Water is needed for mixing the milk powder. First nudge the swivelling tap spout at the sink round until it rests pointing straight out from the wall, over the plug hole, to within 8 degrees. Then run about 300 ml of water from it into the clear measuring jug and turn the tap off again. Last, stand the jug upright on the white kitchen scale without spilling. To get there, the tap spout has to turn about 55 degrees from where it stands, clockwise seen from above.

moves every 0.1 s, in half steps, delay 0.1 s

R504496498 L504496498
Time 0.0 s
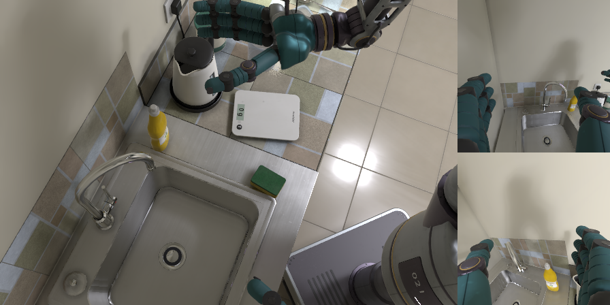C569 R496706392401508485488530595202t500381732i537616735m500616735r463616735e604591389 L503688233414507550550498587202t500620732i537383734m500383734r463383734e638587183

R499506487503498497500t500506500i500494500m500494500r500494500
R494522470507494491500t500511500i500489500m500489500r500489500
R486540450513490484500t500511500i500489500m500489500r500489500
R481552434518486480500t500509499i500489499m500489499r500489499
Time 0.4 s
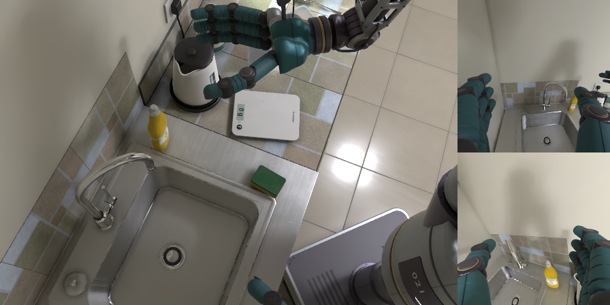C569 R494710388402512483486527595190t500389733i537608735m500608735r463608735e604591388 L504688233414508550550498587202t500620732i537383734m500383734r463383734e638587183

R478562425520484475500t500507499i500489499m500489499r500489499
R477566419521484472500t500506500i500489500m500489500r500489500
R476564417523484471500t500506500i500495500m500495500r500495500
R476564417523484471500t500508500i500495500m500495500r500495500
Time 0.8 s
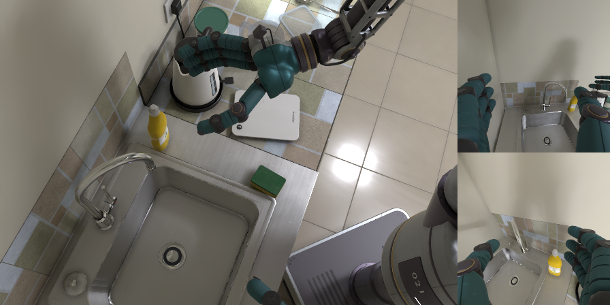C569 R489725372408530475479516596168t500398732i537594734m500594734r463594734e600591386 L503688233414508550550498587202t500620732i537383734m500383734r463383734e638587183

R477566419523484471500t500508500
R477566419522484469500t500499500i500497500m500497500r500497500
R475564419522484469500t500507501i500493501m500493501r500493501
R473564420521486472500t500502499i500499500m500499500r500499500
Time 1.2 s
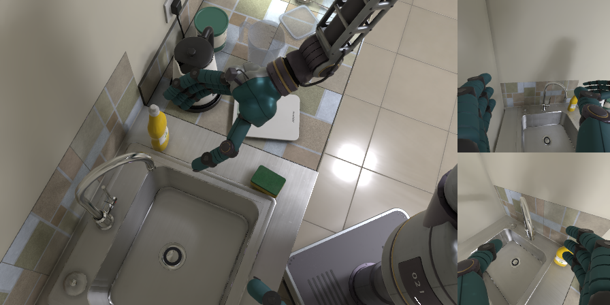C569 R483740355419551470469507595159t500403732i537591734m500591734r463591734e594591382 L503688233414508550550498587202t500620732i537383734m500383734r463383734e638587183

R469564424521488476500t500506500i500497500m500497500r500497500
R462564435516490481500t500501499i500503500m500503500r500503500
R455560449510492487500i500502500m500502500r500502500e430540488
R450558462506496493500e427548491
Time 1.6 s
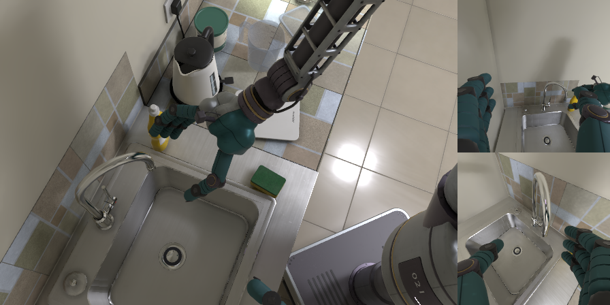C569 R476756341431566470461501592153t500408732i537589735m500589735r463589735e583595377 L503688233413508550550498587202t500620732i537383734m500383734r463383734e638586183

R452550472503500497500t500499500e433548489
R461540479e441542488
R476522488e460528488
R491506495e479514491
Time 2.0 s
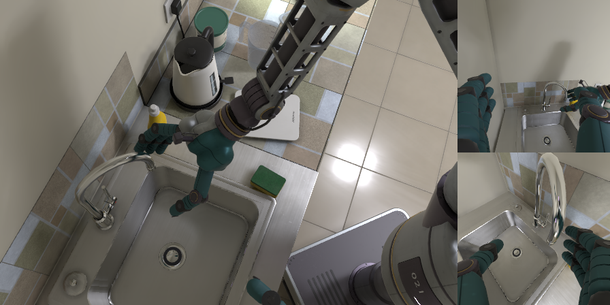C569 R466767335434569470460501591154t500407732i537590735m500590735r463590735e570604376 L503688233413508550550498587202t500620732i537383734m500383734r463383734e638586183

Re491506495
hold
hold
hold
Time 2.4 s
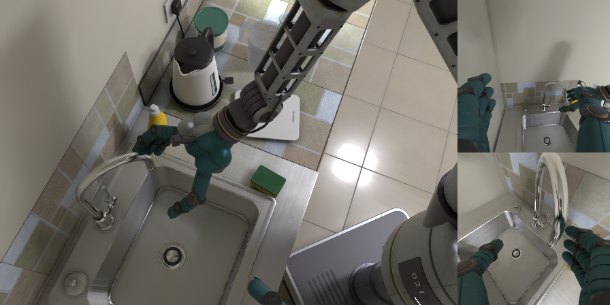C569 R465767335433568471460500592155t500407732i537590735m500590735r463590735e568605375 L504687233414508550550498587202t500620732i537383734m500383734r463383734e638586183

hold
R504492500
R504492500
hold
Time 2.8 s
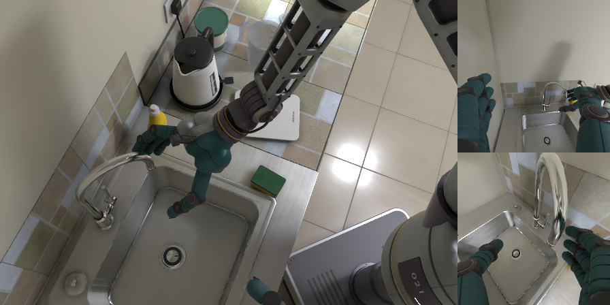C569 R465767335433568471460500592155t500407732i537590735m500590735r463590735e568605375 L503688233414508550550498587202t500620732i537383734m500383734r463383734e638587183

hold
hold
R512496486
R525496470500498500500
R536494457
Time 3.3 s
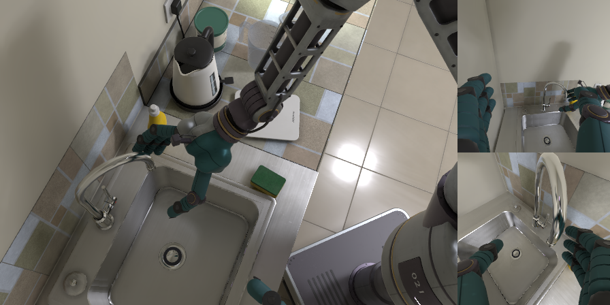C569 R466767334433568471460500592155t500407732i537590735m500590735r463590735e569605375 L503688233414508550550498587202t500620732i537383734m500383734r463383734e638587183

R541494448500494500500
R544496443500492500500e494496485
R543498441500490500500e493500488
R539498438500488500500e491500484
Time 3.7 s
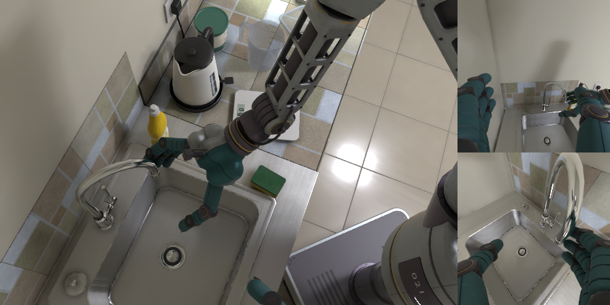C569 R473766324434568469457500590155t500407732i537591735m500590735r463590735e568603371 L503688233414508550550498587202t500620732i537383734m500383734r463383734e638586183

R534496436500488500500e491500482
R530496431500488500500e489502483
R525496429500488500500i500498500
R517496432500488500500
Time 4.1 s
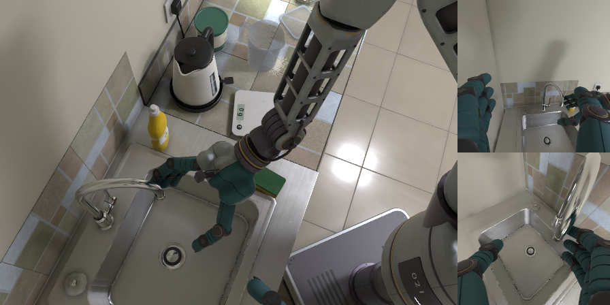C569 R480767311436568464450500587155t500407732i537591734m500590735r463590735e567602367 L503688233414508550550498587202t500620732i537383734m500383734r463383734e638587183

R511496433499488498500
R505496439499488498500
R503496449500490500500
R502496462500492500500i500498500
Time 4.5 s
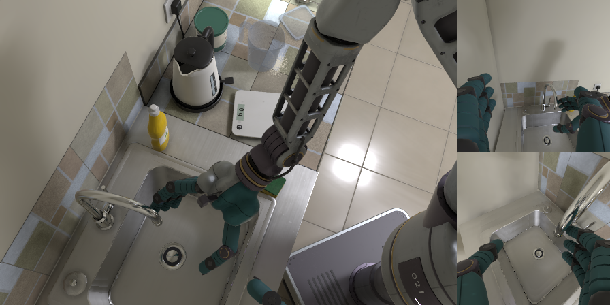C569 R482767297440568459443500582155t500407732i537591734m500590735r463590735e564603362 L503688233414508550550498587202t500620732i537383734m500383734r463383734e638587183

R502496473
R501494487
R502496495i500498501
hold
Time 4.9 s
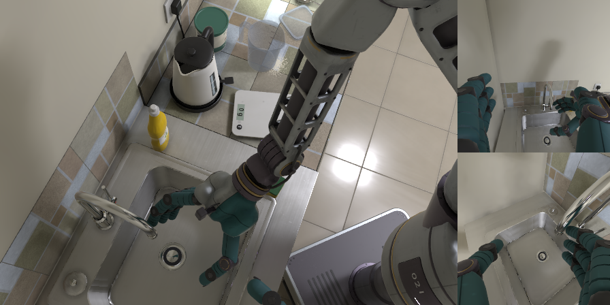C569 R482767292441569457441500581155t500407732i537590734m500590735r463590735e563603359 L503688233414508550550498587202t500620732i537383734m500383734r463383734e638587183

hold
hold
Ri500499500
R504496498
R506496498
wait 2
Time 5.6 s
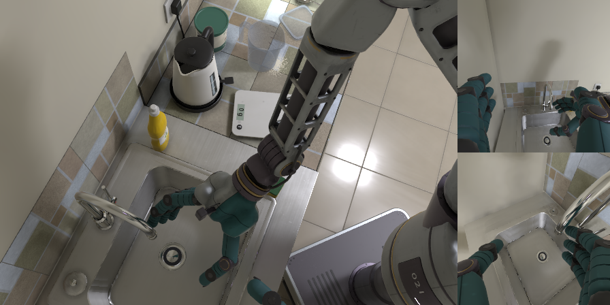C569 R482767292441568457441500580155t500407732i537590735m500590735r463590735e563603359 L503688233414508550550498587202t500620732i537383734m500383734r463383734e638587183

hold
R512490514t500496500i500504500m500504500r500505500e506500519
R524480531i500505500
R540466549t500497500m500504500r500504500
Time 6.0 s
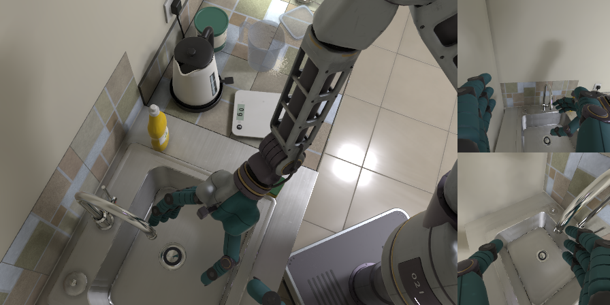C569 R483766294441569457441500581158t500405732i537591735m500592735r463592735e563603361 L503688233414508550550498587202t500620732i537383734m500383734r463383734e638586183

R551456555498498501500
R559454564
R560460572500496500500
R556476583499494498500
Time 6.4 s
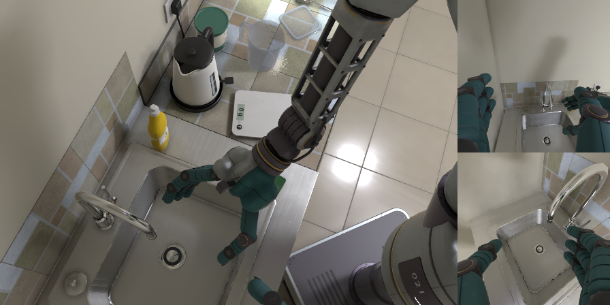C569 R494758306441568457440500580162t500403732i537594735m500594735r463594735e576595368 L504687233414508550550498587202t500620732i537383734m500383734r463383734e638586183

R553492593499492498500
R552504600499492498500e542500550
R552508604499492498500
R552510606
